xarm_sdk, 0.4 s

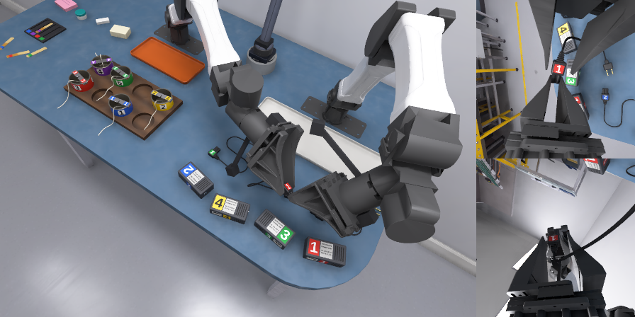R 455 302 174, 32 94 -8, -81 23 -54, 40. L 462 330 182, 39 -46 -80, -82 23 -53, 15. Camera 731 338 687, -46 -24 -85, -55 83 6
right.set_servo_cartesian([455.0, 302.3, 174.4, -97.9, 56.7, -25.3])
right.set_gripper_position(453)
left.set_servo_cartesian([462.3, 329.7, 181.8, -146.7, -16.8, -116.2])
left.set_gripper_position(169)

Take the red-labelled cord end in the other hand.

right.set_servo_cartesian([456.8, 302.5, 177.0, -97.4, 56.6, -25.5])
right.set_gripper_position(117)
left.set_servo_cartesian([461.8, 329.7, 181.6, -146.8, -16.8, -116.2])
left.set_gripper_position(55)
